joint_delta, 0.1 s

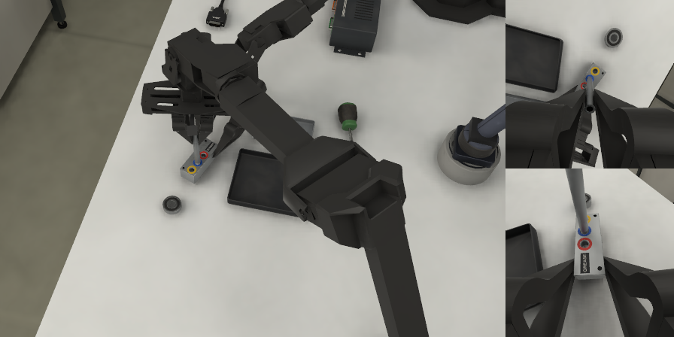R joints 51 56 50 29 35 140, 455 112 916, 19 68 -71, 96 -28 -1, 29. L joints 38 33 65 0 82 -38, 463 154 1004, 0 -1 -100, 97 25 0, 9. Camera 252 670 1777, 11 -53 -84, -96 -26 3

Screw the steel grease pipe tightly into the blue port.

R501500500500500500495 L500500500500503257495
